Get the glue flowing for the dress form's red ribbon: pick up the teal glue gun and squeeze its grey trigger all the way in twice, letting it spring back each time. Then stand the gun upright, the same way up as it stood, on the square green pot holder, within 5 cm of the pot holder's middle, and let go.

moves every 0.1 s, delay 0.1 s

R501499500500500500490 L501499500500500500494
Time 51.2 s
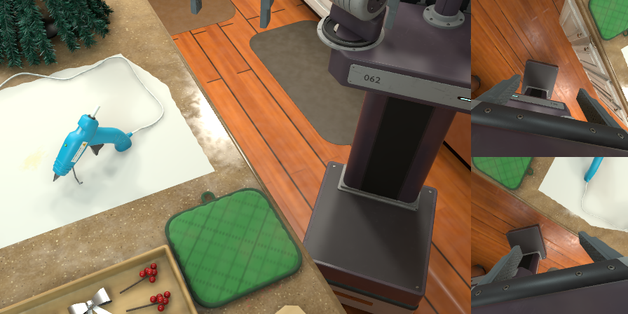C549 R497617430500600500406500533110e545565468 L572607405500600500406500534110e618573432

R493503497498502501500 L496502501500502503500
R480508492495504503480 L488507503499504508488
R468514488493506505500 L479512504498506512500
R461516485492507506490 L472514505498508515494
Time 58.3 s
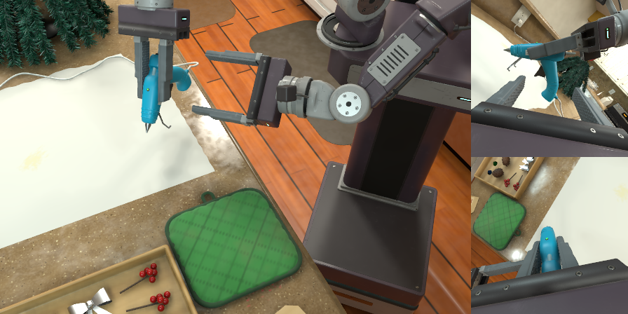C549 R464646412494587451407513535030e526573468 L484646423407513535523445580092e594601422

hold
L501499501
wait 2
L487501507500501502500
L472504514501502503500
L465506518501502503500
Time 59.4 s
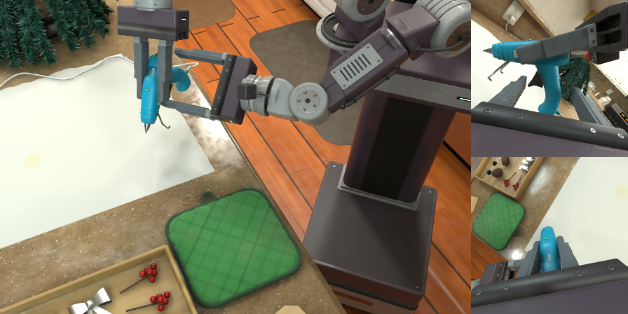C549 R463647412494587451407513535030e526573468 L467649430408510538527445579086e585619426

hold
hold
L501499501500500500460
L501499501500500500460
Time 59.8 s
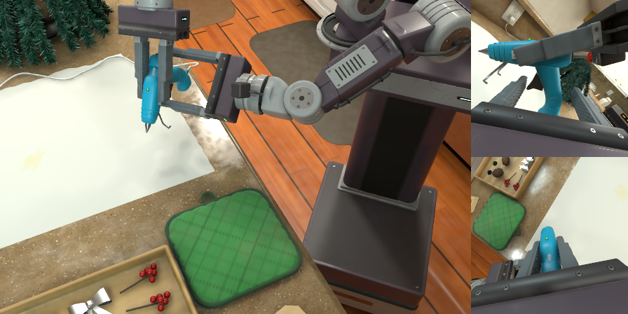C549 R464646412494587451407513535030e526573468 L466649431408510537526445580072e585619426

L501498500500500500484
hold
L502497500499500501532
hold
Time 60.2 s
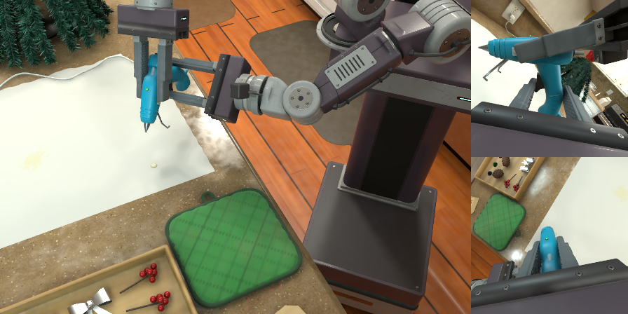C549 R463646412493587451407513535030e526573468 L466650431408510538526445579050e585620426

hold
L502498501500500500500
L502499501500500500460
L502499501500500500460
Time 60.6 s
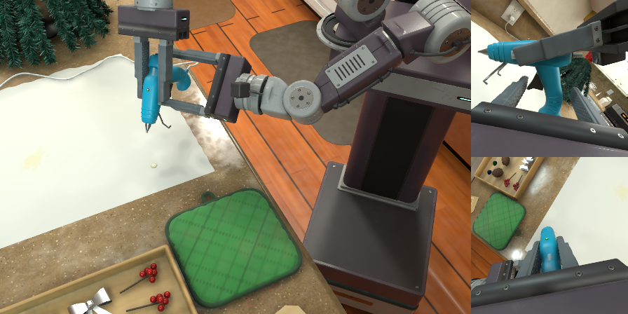C549 R464647412494587451407513535030e526573468 L466649431408510537526446580082e585619426

L502499501500500500461
L501497499
hold
hold
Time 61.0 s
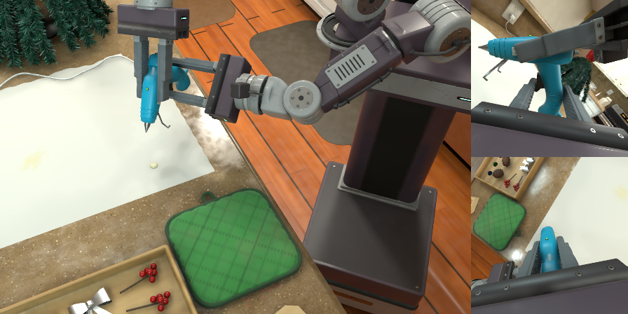C549 R463646412494587451407513535030e526573468 L466650431408510537526445579050e585620426

hold
hold
L502496500500500501532
hold
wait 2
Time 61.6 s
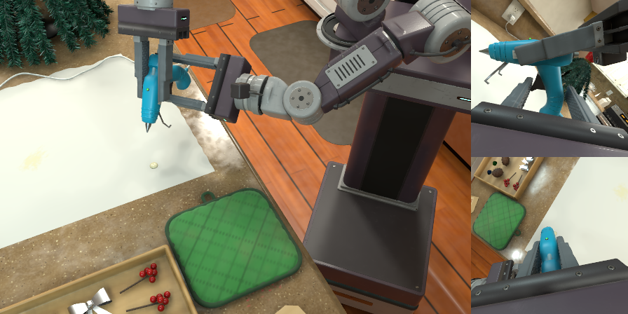C549 R464646412494587451407513535030e526573468 L466649431408510537526445579082e585619426

hold
hold
L510499497
L524497491
R505498495500498500500 L538495485
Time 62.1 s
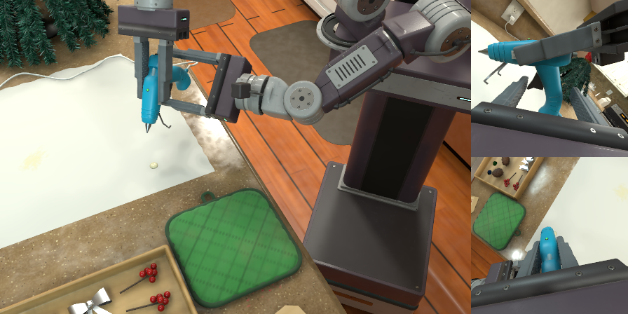C549 R463647412494587451407513535030e526573468 L468649430408510537526445579082e587614425

R511497484500494501500 L545494482499500500500
R518497471499490501500 L547495481
R522497462499487502500 L548496481
R525498456498485502500 L549497481
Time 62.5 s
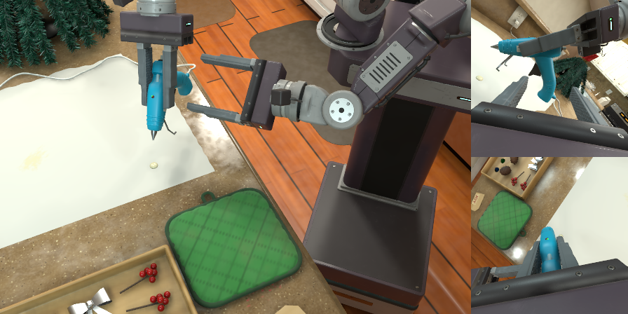C549 R469646403498587450404512525030e526575464 L486647422407510536526446580082e595600420

R526499455498485502500 L549496481
R526499455498485502500 L549496481
R527499455498486502500 L550497482
R527501455498486502500 L550497481
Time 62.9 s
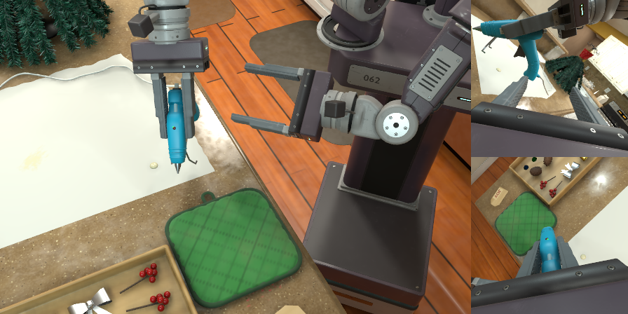C549 R479646384507586450401510503030e526578455 L506646414407510536526446580082e606591415

R526502455498485502500 L550497481
R526504456498484502500 L545497482
R525507456498484503500 L537498486
R523511459498483503500 L526498491
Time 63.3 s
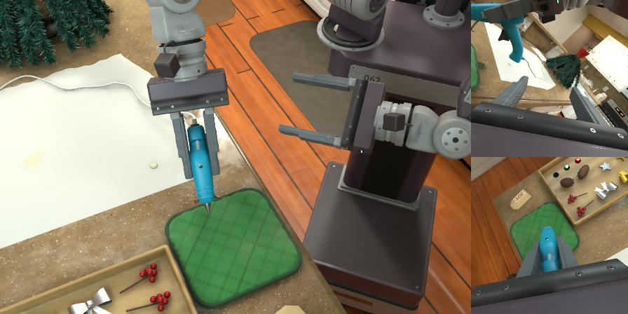C549 R490648366515586451402507481030e525587443 L526645407407510536526446580082e615587410

R521516464497483502500
R517519473498486501500 L504500500
R511521483498493501500
R505519492
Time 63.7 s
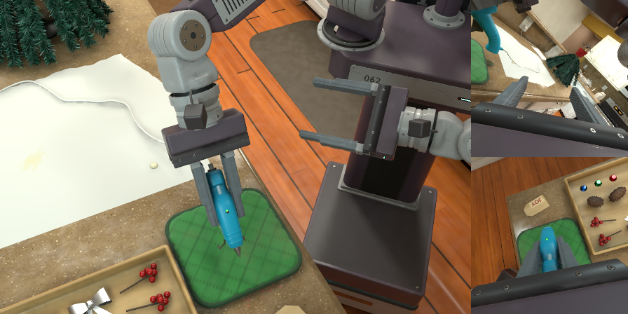C549 R498656352524585453408504460030e523599433 L530645405408510537526446580082e617586409

R503514499
R502509502
R501506501
R501504501
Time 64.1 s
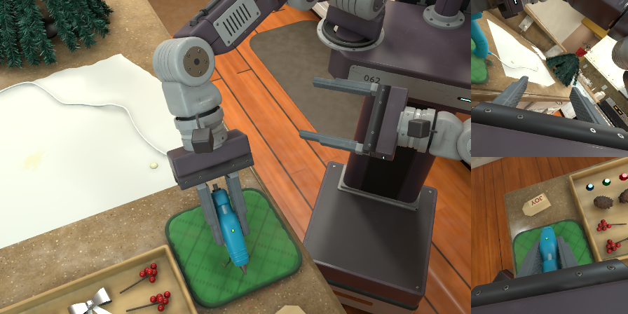C549 R499662351524585452408503460030e523600433 L530645405408510537526446580082e617586409

hold
R501501501501500500500
L501499500
hold
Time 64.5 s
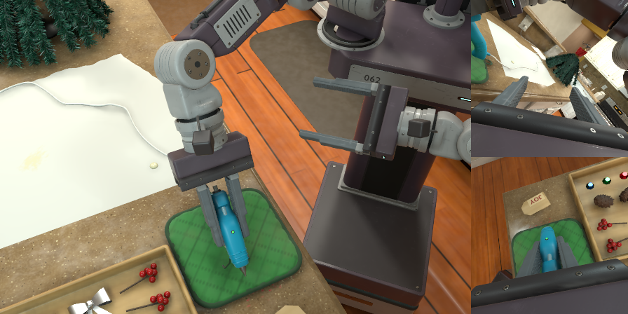C549 R499662351523585452408503460030e523600433 L530645405408510537526446580082e617587409

R501499501500500500500
hold
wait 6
R501498501500500500532
R501499501
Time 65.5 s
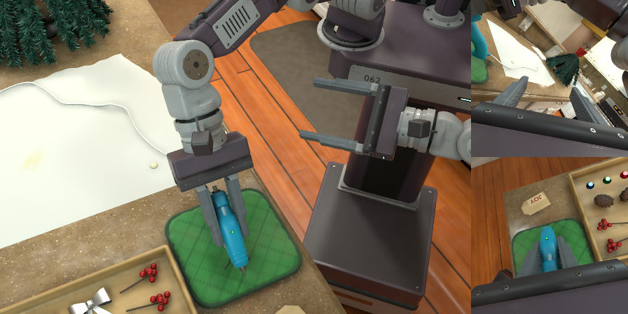C549 R499662351524585452408503460030e523600433 L530645405408510537526446580082e617586409

hold
R502499501
R502498501500500500510
R500494504
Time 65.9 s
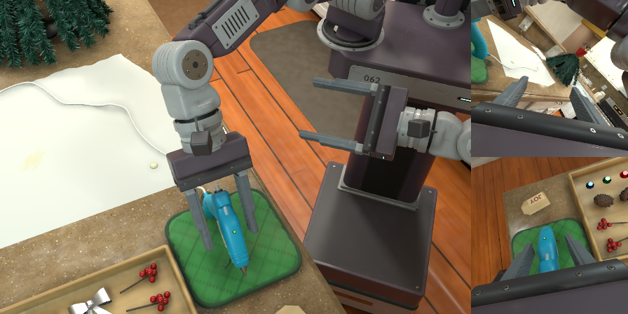C549 R499662351524585452408503460072e523600433 L530645405408510537526446580082e617586409

R498487508500500501508
R495476514
R493467520
R492461523
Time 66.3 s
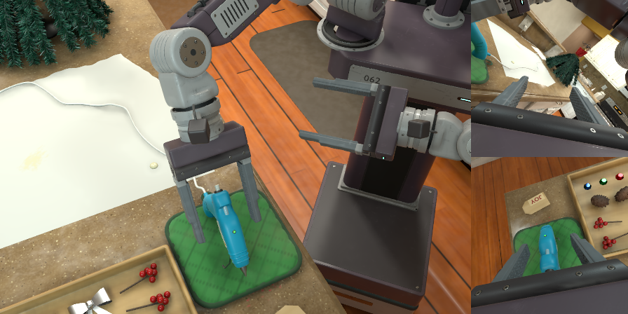C549 R497655355523585452408503460080e523595437 L530645405408510537526446580082e617586409

R491458524
R492462522
R494469517
R497481511
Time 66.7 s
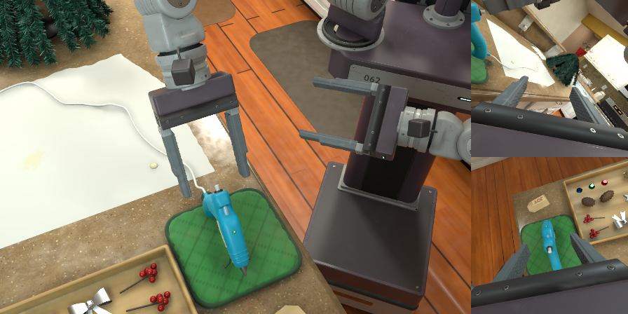C549 R492640364523585452408502460080e521592441 L530645405408510537526446580082e617586409

R500492505
hold
R502499501
hold
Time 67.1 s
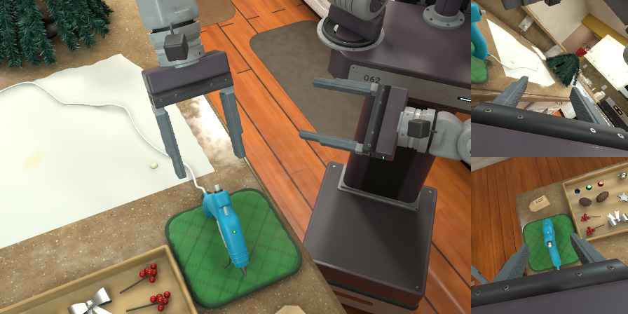C549 R491636365523585453408503460080e520592441 L530645405408510537526446580082e617586409

hold
hold
hold
hold
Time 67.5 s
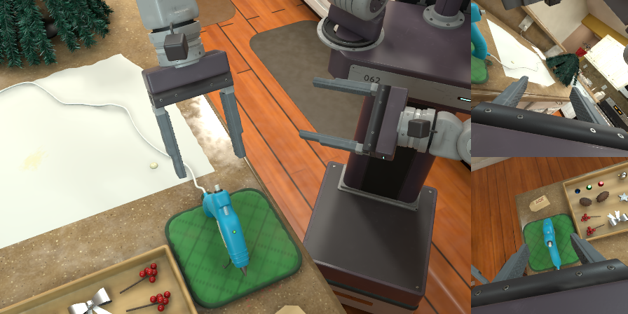C549 R491636366523585453408503460080e520592441 L530645405408510537526446580082e617586409

hold
hold
hold
hold
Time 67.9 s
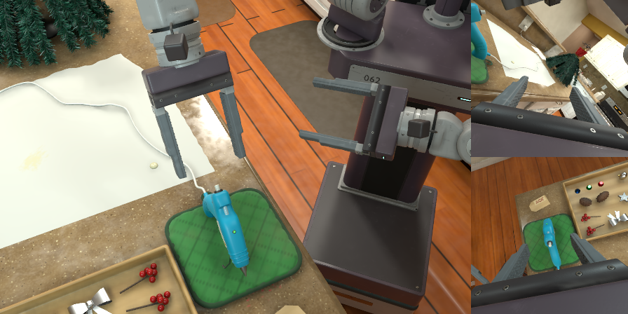C549 R491636366523585453408503460080e520592441 L530645405408510537526446580082e617586409

done
